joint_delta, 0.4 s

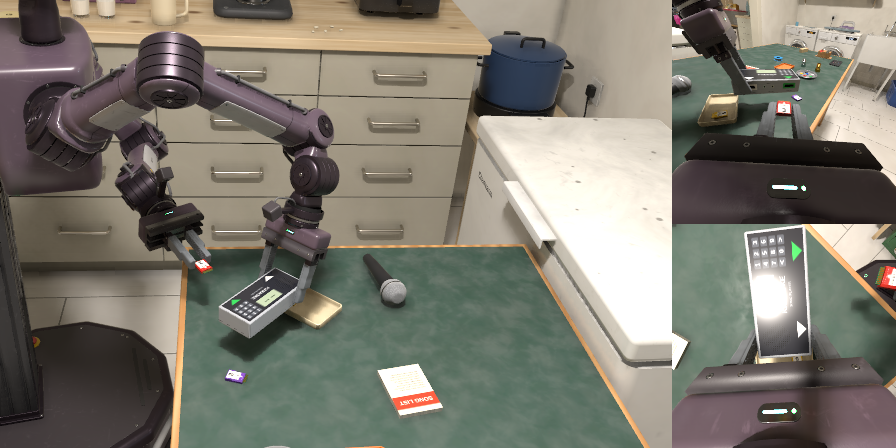R joints -37 141 13 99 -74 34 85, 406 -439 86, -30 -22 -93, -58 81 0, 70. L joints 35 -2 -91 105 14 -37 -150, 275 -349 105, 34 -92 -18, -94 -35 0, 21. Torso joints 548. Camera 90 -1464 897, 31 79 -53, 94 -32 8

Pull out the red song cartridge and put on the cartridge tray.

R506495463502537451394490 L530501481500510496529479
